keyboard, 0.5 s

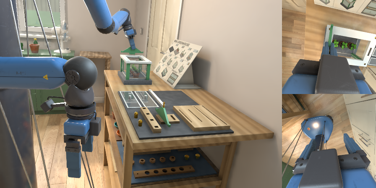R -125 348 466, 0 100 0, -5 0 -100, 94. L -39 193 1514, 33 94 8, 25 0 -97, 7. Base. Camera 393, 3 33 94, 100 -8 0

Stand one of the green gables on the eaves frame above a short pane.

L> a1 f10 q1 x7
